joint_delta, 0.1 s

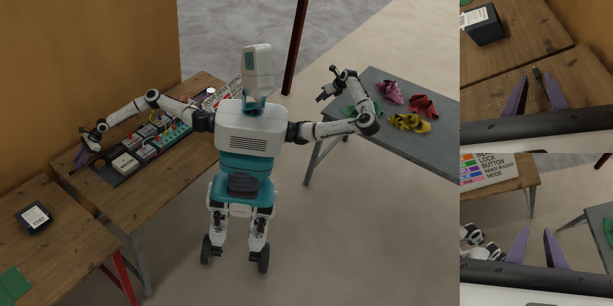R joints 31 128 -12 117 140 -66 -22, 369 -354 337, 41 29 -87, 57 -82 -1, 31. L joints 86 58 115 66 66 26 23, -71 891 50, -49 51 -71, 72 70 0, 35. Torso joints 376. Base. Camera -1241 -21 1496, 69 6 -72, 13 -99 5

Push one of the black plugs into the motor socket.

R501501501501500500501500 L447531543446482505530500 B500500500
